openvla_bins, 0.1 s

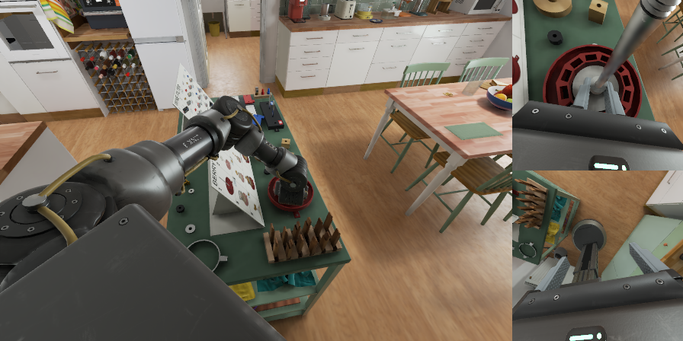R 338 167 174, 0 69 73, 78 45 -43, 110. L 137 68 874, 15 0 99, 98 15 -15, 25. Base. Head 38 46. Camera 735, 0 -69 -72

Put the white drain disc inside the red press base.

128 128 128 128 128 128 255 128 128 128 128 128 128 116 128 128 128 128 128
